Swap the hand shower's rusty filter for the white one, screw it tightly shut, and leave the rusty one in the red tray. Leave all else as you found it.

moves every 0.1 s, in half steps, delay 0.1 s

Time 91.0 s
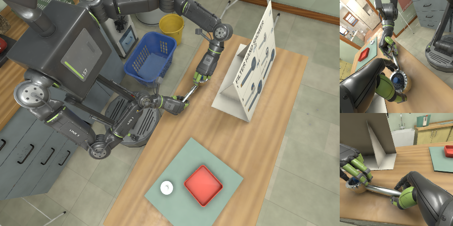C570 R503695340543572554578500437009t516530624i515564625m506545563r490543556l478542551e407682280 L525687368499600500566501575079t515500625i523406625m506406626r490460566l479461559e488632432

L497496501501538496500
L497496501
hold
hold
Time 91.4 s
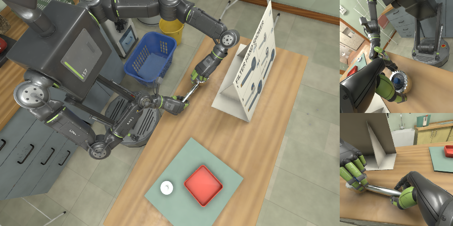C570 R502695340544572554578500437009t516530624i515564625m506545563r490543556l478542551e407682280 L525686368500600499585500552079t515500625i523406625m506406626r490460566l479461559e489631422

Rt500510497 L498496499502500501500t500496500i500505500m500505500
hold
Lt500496500i501505500m500505500
Lt500496500i501505500m500505500
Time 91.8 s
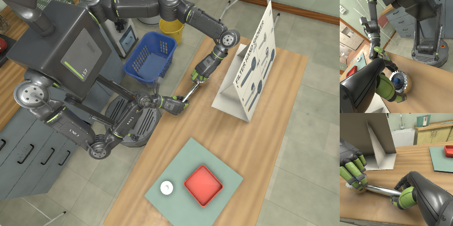C570 R502695340543572554578500437009t515530624i515564625m506545563r490543556l478542551e407682280 L525686368500600500585500552073t515498625i523410625m506410626r490460566l479461559e489630421

Lt500496500i500505500m500505500
Lt500501500i500505500m500505500
L496498499i500505500m500501500
Lt500492500i500503500m500503499
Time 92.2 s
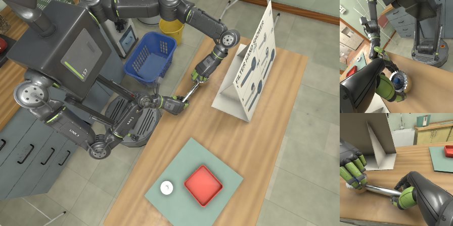C570 R502695340544572554578500437009t515530624i515564625m506545563r490543556l478542551e407682280 L525686368500600500585500552066t515496624i524416625m506415626r490460566l479461559e489630421

Lt501476498i499508499m500509498r500500498l500500498
Lt502464495i498514499m500515497r500500497
L496498499500496500500t502462493i498517498m500517496r500500497l501500497
L496496499500474500500t502462493i499520498m500520496r500500497
L496496499500450500500r500500497l501499498
